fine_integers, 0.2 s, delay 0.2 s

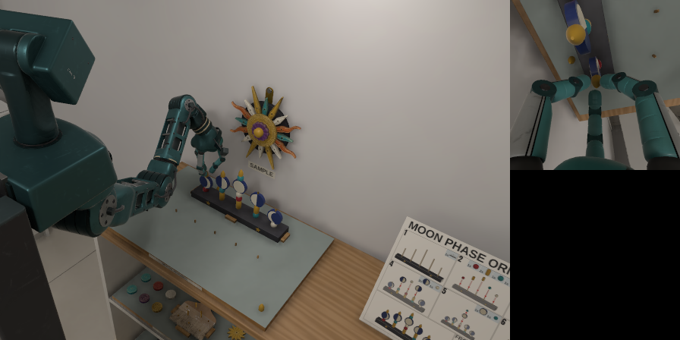R 624 98 132, 1 0 -100, -65 76 -1, 14, tips 0 -16 152, 14 8 152, -12 7 151. Base. Camera -302 -552 952, 72 37 -58, 50 -86 8
62430,9840,13190,-10945,29356,-95,1422,0,-1576,15176,1439,831,15164,-1201,693,15143,0,0,0

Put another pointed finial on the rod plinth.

63002,9786,14659,-12009,29107,-370,2150,0,-1934,15277,1636,987,15242,-1603,895,15196,-7,0,-1
